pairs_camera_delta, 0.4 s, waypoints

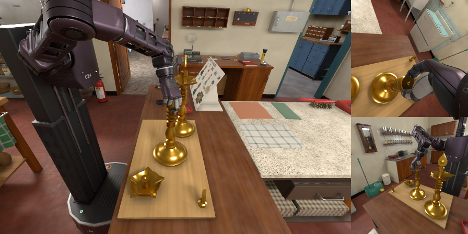R -16 -41 622, -16 69 70, 52 66 -53, 27, tips 11 20 104, 20 57 104, 4 63 105, -8 35 48, -18 34 43. Base. Camera 1395, 3 -83 -55

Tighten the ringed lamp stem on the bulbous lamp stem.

position x=+1 y=-1 z=+1 rotation rx=-1.3 ry=+31.0 rz=+21.1 grip=-15 thumb thumb_x=+5 thumb_y=+25 thumb_z=-8 index index_x=-1 index_y=-10 index_z=-3 middle middle_x=+0 middle_y=-17 middle_z=-6 ring ring_x=+0 ring_y=+0 ring_z=+0 little little_x=+0 little_y=+0 little_z=+0 | base forward=+0 left=+0 turn_left=+0.0
